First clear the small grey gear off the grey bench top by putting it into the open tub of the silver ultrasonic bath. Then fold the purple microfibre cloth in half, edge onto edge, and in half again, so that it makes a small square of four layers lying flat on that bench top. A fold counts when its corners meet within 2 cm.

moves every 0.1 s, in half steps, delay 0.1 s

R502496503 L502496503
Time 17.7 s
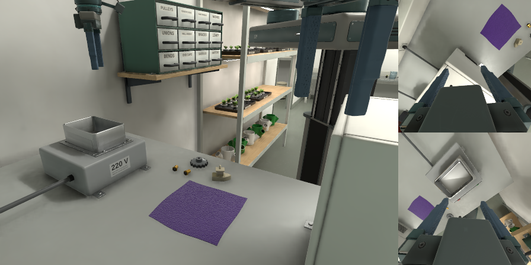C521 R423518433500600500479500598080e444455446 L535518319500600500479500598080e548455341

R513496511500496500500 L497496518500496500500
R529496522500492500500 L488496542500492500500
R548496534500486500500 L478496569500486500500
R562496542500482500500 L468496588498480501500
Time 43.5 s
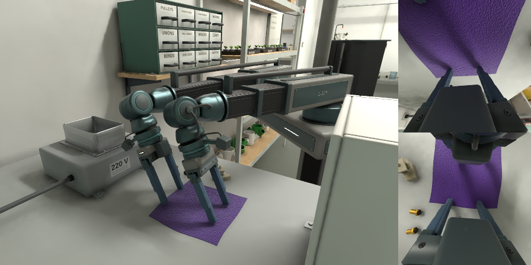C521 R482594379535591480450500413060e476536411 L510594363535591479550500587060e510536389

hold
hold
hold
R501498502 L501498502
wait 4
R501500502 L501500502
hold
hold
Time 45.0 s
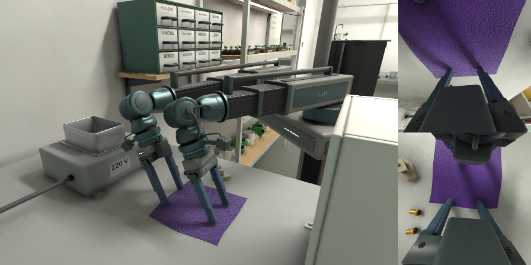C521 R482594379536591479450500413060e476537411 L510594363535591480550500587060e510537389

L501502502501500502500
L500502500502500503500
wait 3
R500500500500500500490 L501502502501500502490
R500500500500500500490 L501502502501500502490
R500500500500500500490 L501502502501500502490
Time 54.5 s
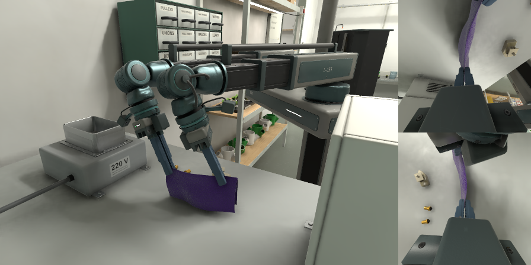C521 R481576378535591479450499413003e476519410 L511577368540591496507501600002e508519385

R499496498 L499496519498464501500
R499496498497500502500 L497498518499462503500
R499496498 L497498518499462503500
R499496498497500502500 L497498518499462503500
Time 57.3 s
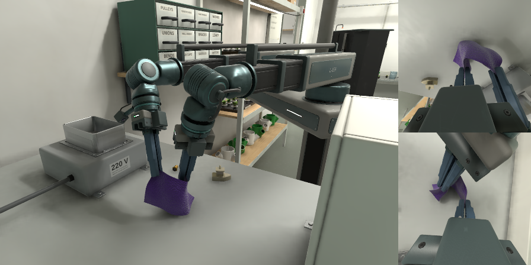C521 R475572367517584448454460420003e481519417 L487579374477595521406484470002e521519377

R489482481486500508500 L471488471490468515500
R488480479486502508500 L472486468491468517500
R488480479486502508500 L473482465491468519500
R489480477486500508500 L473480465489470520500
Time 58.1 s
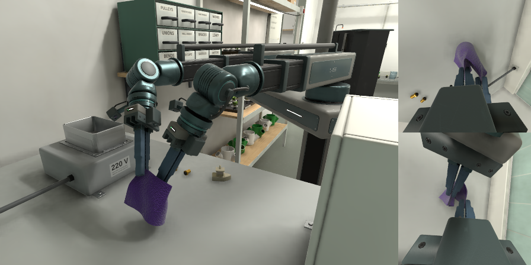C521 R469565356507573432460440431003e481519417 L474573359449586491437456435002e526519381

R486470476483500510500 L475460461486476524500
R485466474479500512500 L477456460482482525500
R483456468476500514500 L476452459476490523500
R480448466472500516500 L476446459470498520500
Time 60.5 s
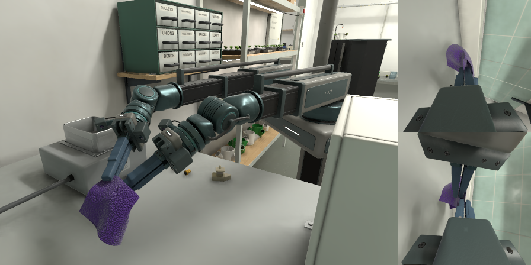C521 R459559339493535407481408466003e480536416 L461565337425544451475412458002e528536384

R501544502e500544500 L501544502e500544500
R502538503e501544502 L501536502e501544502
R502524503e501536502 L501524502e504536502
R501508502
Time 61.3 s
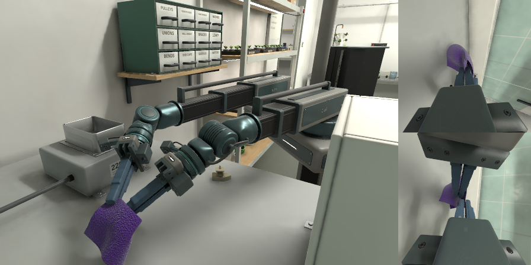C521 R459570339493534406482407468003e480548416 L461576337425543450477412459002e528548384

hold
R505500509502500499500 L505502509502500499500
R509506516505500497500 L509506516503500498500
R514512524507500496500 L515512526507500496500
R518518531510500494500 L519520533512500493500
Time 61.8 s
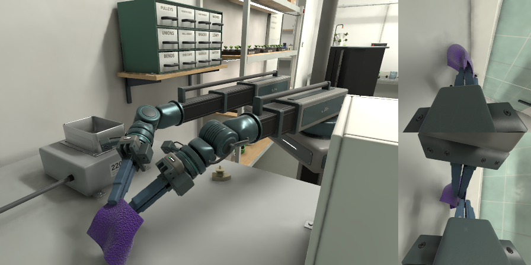C521 R460571341493536407481408466003e481548417 L462577338425545451476413458002e528548385

R520522534512500493500 L522524538514500492500
R520524534514500492500 L522524538514500492500
R518524534514500492500 L520524537514500492500
R518524534514500492500 L520524537514500492500
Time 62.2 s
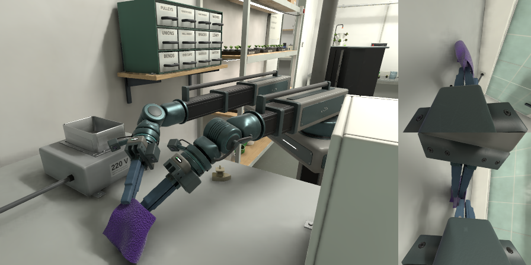C521 R464576347495544410476412458003e483548422 L466582345428553456471419450002e531548389

R520524534514500492500 L521524536516500491500
R522522533514500492500 L523524535517500493500
R522524533514500492500 L521524536517500493500
R518522531515500494500 L520522534516500491500
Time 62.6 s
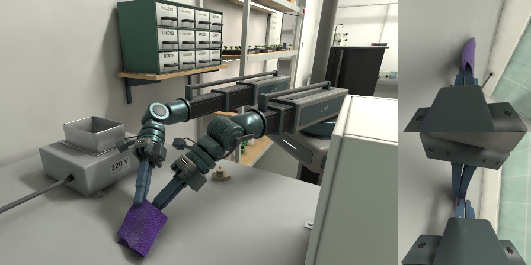C521 R468582354498553415470419450003e485548425 L470588353432562462466427441002e533548392

R511512519 L513514522
R505502509 L505504509503500498500
R502498503502500499500
L501496502
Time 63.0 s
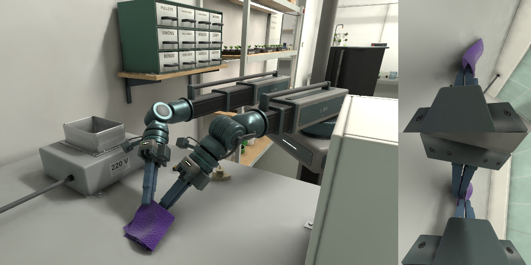C521 R470585358500558419468423445003e487549427 L473591357434568467463433436002e534549393

hold
R500492500498500501500 L500492500498500501500
R497486495495500503500 L497488495495500503500
R493478488490500506500 L493478488490500506500
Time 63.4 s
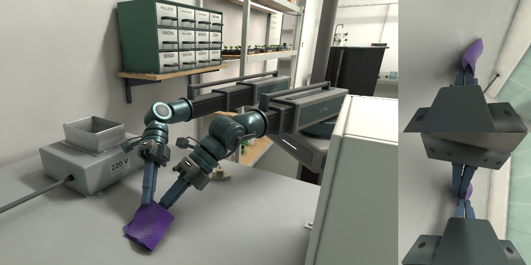C521 R470585358500558418468423445003e487549427 L473591357434567466464432436002e534549393

R489468481484500509500 L487468478483500510500
R485460474481500511500 L482460469479500512500
R482458469479500512500 L477456465478500513500
R477456465481500511500 L474456460478500513500
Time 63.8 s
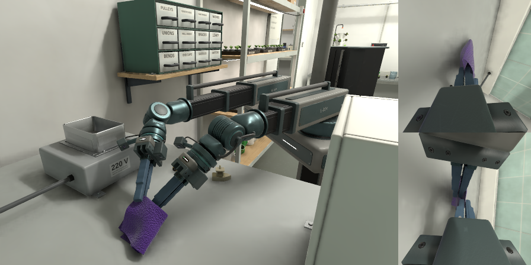C521 R466579353496548412474415455003e486549426 L469585351429557459469422446002e534549393

R473456458481500511500 L473456453478500510500
R470460453483500510500 L470458448481500511500
R470466453486500508500 L468464449484500509500
R469474451490500506500 L468474449490500506500
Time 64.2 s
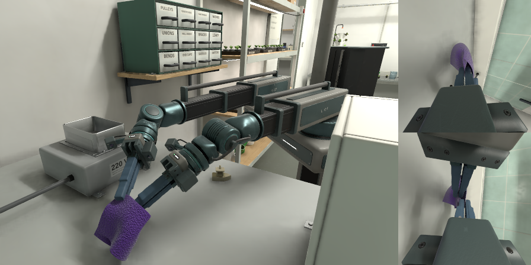C521 R460571343493535407481408466003e482549421 L462577340425544451476413458002e530549388

R469480451493500504500 L468480449493500504500
R478488462 L477486460495500503500
R491492484
L500494500
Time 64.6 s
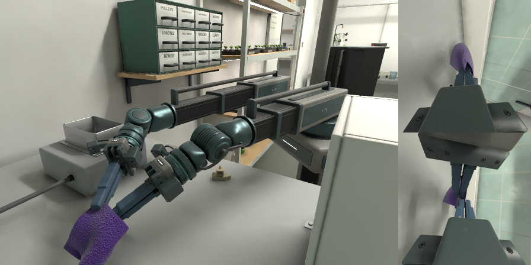C521 R454569333492531405483406470003e476549412 L456574331424540449478410462002e524549379

L502494503
R499494503
hold
R501494502500500500500
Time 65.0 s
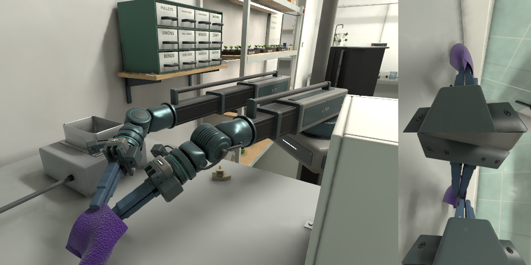C521 R454568334492531405483406471003e476549411 L456574331424540449478410462002e524549379

hold
hold
R507500508502500499500 L506500506502500499500
R513506511503500498500 L514506512505500497500
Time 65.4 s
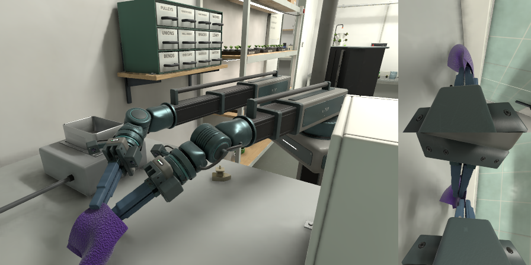C521 R454569334492531405483406471003e476549411 L456574331424540449478410462002e524549379

R522512517507500496500 L525512518507500496500
R529516522510500494500 L530516524510500494500
R533520525512500493500 L532520527512500493500
R535520524512500493500 L534522526514500492500
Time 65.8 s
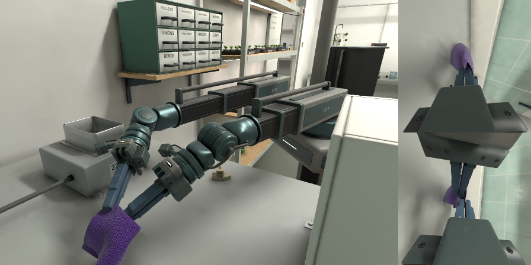C521 R459572337493537407479409465003e479549414 L461578335425546452475414456002e527549381

R532520523513500495500 L534522526514500492500
R532522523513500495500 L534522526514500492500
R533522525514500492500 L532522527514500492500
R533520525514500492500 L534522526514500492500
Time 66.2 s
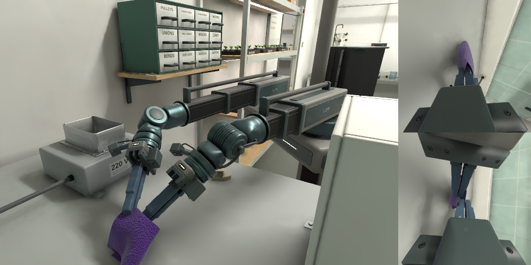C521 R466578342495546411475413457003e484549416 L469583340428555457470420448002e532549383

R532520523512500493500 L534522526514500492500
R532522523512500493500 L534522526514500492500
R532524523514498492500 L534522526516500491500
R529520522515498494500 L531520526516500491500
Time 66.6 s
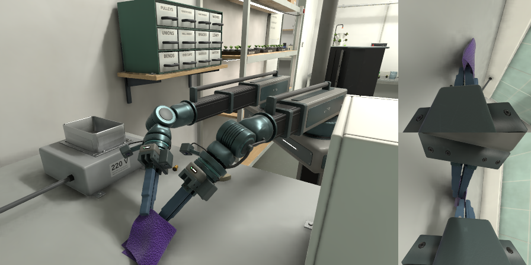C521 R473583347498554416470420449003e489549418 L476589345432564463465428440002e537549385

R520510514510500497500 L519512517
R509502507 L507504508503500498500
hold
hold
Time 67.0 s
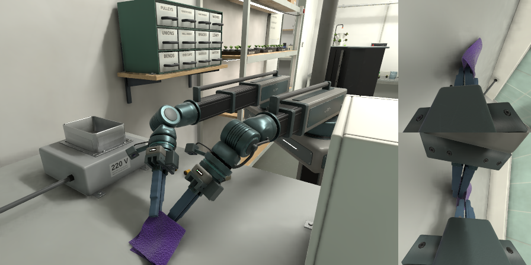C521 R476586349500559419468423444003e492548419 L479591348434568468463433436002e539548386

R501496502500500500511 L501496502500500500512
hold
hold
hold
R502494503 L502496503498500501500
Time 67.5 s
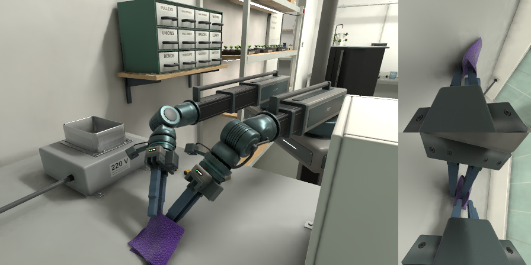C521 R476586349500559419468423444014e492548419 L479591348434568468463433435014e539548386

R506492510497500502500 L505492509497500502500
R510486517495500503500 L510488517493500504500
R516482528491500505500 L515482526490500506500
R519478533490500506522 L518478531488500507522
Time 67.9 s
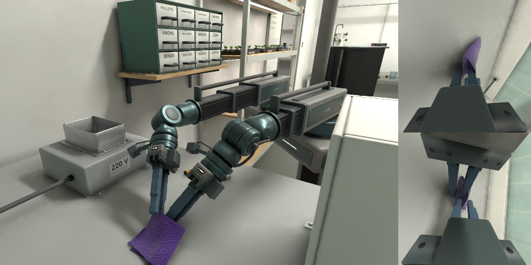C521 R477584351499557418469421446014e494548423 L480590350433566465464431438014e542548390

R521474536487500505500 L519476533486500508500
R520476534488500507500 L518476531488500507500
R511484523 L512482521493500504500
R505492509498500501500
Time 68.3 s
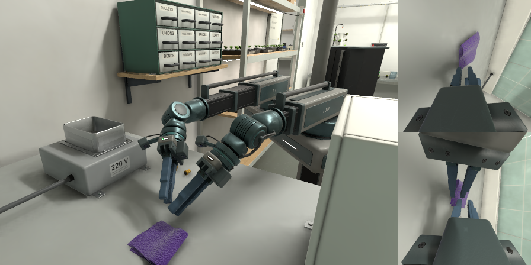C521 R481580357497550414472416453018e499549430 L484586356430560460467424444020e547549397

R500496500
hold
hold
hold
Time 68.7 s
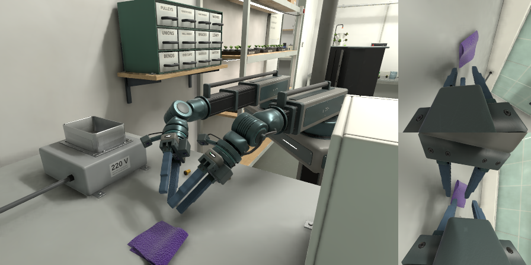C521 R481580358497550413473416453036e500548431 L484586356430559460468424444036e547548398

R501492502 L501492502
R501480502e500484500 L501480502e501484502
R502462503e499468503 L502462503e501468502
R502448503e499458503 L502448503e502458503
R501444502e499454503 L501444502e504454502
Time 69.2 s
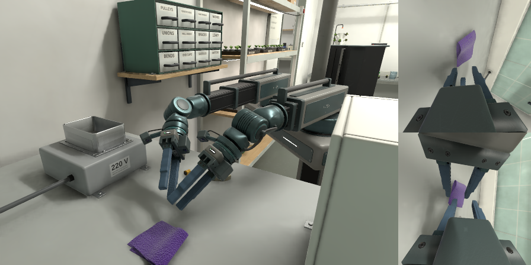C521 R481576358497550413473416453036e500545431 L484582356430559460468424444036e547545398

R501448502e498456501 L501446502500500500500e501456502
R501456502e499458498 L501456502e500458500
R501472502e499472498 L502472503e497472499
hold
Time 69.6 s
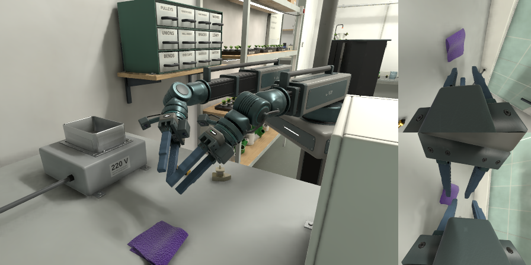C521 R481566358497549413473416453036e500535432 L484572356430559460468423444036e547535398

L501498502
hold
R502496503
hold
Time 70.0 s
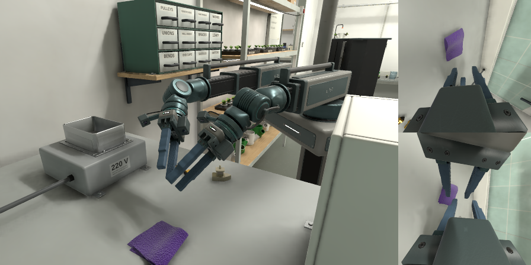C521 R481565358497550413473416453036e499533431 L484571357430559460468423444036e547533398

hold
hold
hold
hold
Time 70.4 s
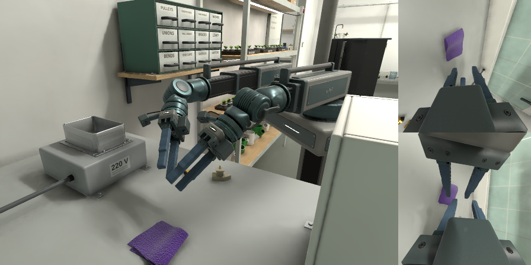C521 R481565358497549413473416453036e500533432 L484571357430559460468423444036e547533398

hold
hold
hold
hold
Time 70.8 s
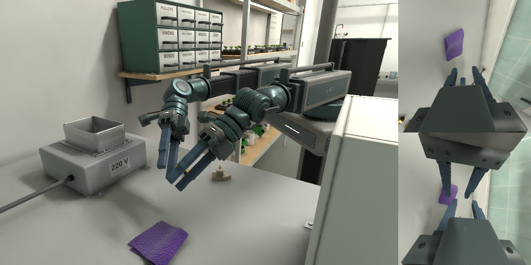C521 R481565358497549413473416453036e500533432 L484571357430559460468423444036e547533398

done
